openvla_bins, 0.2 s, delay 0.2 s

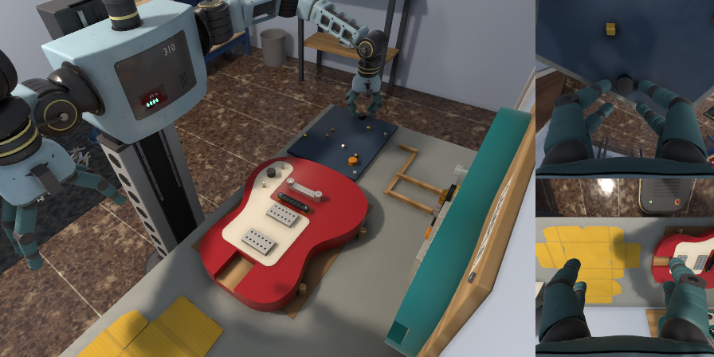R -277 60 482, 7 70 71, 60 -60 53, 112, tips 19 -66 131, 19 66 131, -19 66 131, -19 -66 131. L 312 -224 1126, 7 70 71, -99 -4 14, 34, tips 18 25 131, 19 -25 131, -19 -25 131, -19 25 131. Base. Camera 684, -7 -71 -71

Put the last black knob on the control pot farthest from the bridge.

128 128 128 128 128 128 255 128 128 128 128 128 128 128 128 128 128 128 128 128 128 128 128 128 128 51 128 126 128 128 129 128 128 129 128 128 127 128 128 128 128
